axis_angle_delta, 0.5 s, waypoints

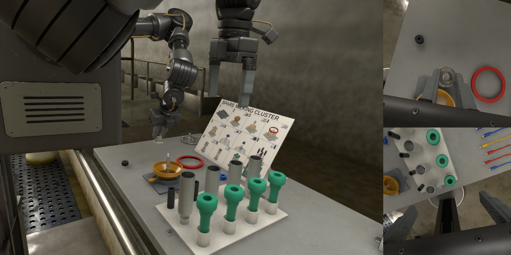R 373 -103 380, 0 0 -100, 0 -100 0, 110. L 368 318 152, -6 47 -88, 99 13 0, 25. Base. Camera 63 -543 460, 44 85 -29, 89 -44 7

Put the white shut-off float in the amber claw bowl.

right position: 0.0 0.0 0.0
left position: 0.9 -9.4 0.8; rotation: -0.93 0.36 0.12 0.2; gripper: 1.7
base: 0.0 0.0 0.0
